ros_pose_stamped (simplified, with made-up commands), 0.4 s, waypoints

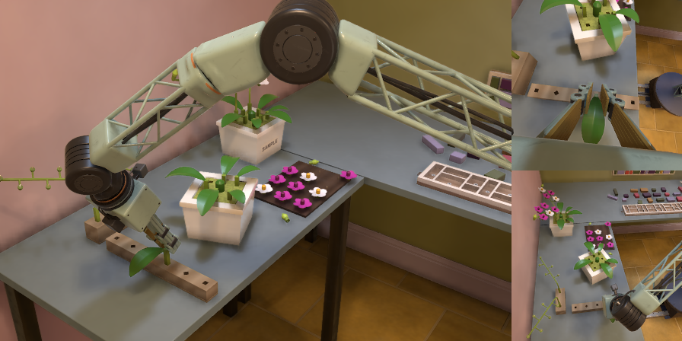R 908 267 91, 0 -55 -83, -100 0 0, 22. Camera 65 1077 921, 51 -71 -49, -81 -59 1
pose: {position: {x: 0.9079, y: 0.2669, z: 0.0911}, orientation: {x: 0.676, y: -0.679, z: 0.203, w: 0.204}}
gripper: {position: 0.0217}

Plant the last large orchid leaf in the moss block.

pose: {position: {x: 0.9079, y: 0.2666, z: 0.0906}, orientation: {x: 0.677, y: -0.678, z: 0.203, w: 0.202}}
gripper: {position: 0.0000}
